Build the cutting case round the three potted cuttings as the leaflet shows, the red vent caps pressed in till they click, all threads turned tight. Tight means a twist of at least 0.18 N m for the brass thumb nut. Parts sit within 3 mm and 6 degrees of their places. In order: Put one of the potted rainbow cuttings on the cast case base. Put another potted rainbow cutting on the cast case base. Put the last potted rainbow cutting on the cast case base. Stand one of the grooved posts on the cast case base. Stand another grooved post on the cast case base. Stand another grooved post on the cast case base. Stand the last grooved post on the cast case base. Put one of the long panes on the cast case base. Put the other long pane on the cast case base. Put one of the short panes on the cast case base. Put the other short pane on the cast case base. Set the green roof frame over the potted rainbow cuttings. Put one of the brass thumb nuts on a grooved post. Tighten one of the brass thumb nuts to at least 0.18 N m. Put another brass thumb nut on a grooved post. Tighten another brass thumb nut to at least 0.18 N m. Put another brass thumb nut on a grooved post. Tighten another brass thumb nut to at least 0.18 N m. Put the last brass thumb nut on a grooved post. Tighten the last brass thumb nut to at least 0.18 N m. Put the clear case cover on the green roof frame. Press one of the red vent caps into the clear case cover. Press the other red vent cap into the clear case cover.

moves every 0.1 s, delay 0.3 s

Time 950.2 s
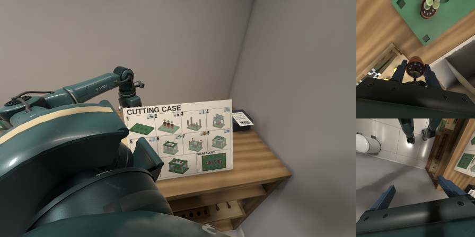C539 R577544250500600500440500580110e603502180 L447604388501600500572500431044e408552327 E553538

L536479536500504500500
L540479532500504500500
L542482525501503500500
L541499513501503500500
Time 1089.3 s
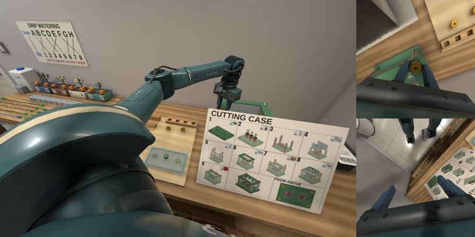C539 R577544250500600500440500580110e603502180 L552596385501600500433500574036e484549354 E553538

L500500500500443499500
L500500500500443499500
L500499500500443500500
L500500500499443500500
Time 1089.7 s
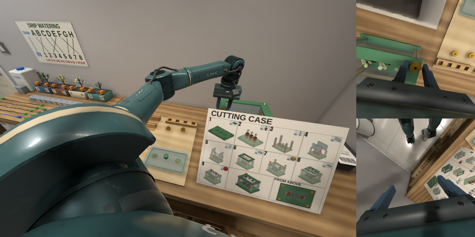C539 R577544250500600500440500580110e603502180 L552596385501600500400501504036e484550353 E553538

L501500500500443500500
L500500500500443500500
L500500500500443500500
L499500500500443500500
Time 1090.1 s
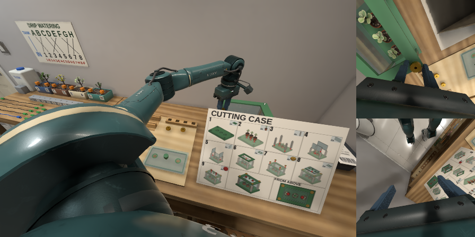C539 R577544250500600500440500580110e603502180 L552596385501600500428501430036e484550353 E553538

L500500500500443500500
L500500500500443500500
L500500500499443500500
L500500500499443500500
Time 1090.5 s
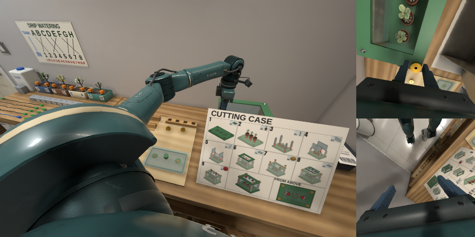C539 R577544250500600500440500580110e603502180 L552596385501600500501500400036e484551353 E553538

L501500500500443500500
L500500500500443500500
L500500500500443500500
L500500500500443500500
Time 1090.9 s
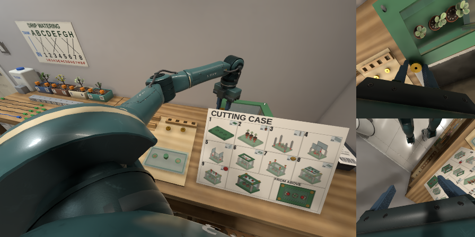C539 R577544250500600500440500580110e603502180 L552596386501600500574499433036e484552353 E553538

L500500499500443500500
L500500499500443501500
L500500500499443501500
L501500500499444500500
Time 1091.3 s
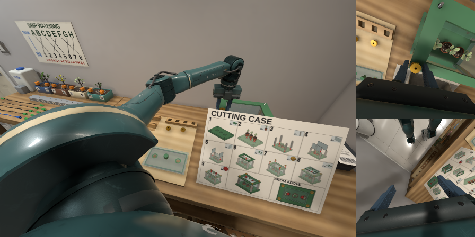C539 R577544250500600500440500580110e603502180 L552596385502600500600498507036e484553353 E553538

L500500500500443500500
L500500500500443500500
L500500500500443500500
L500500500500455500500
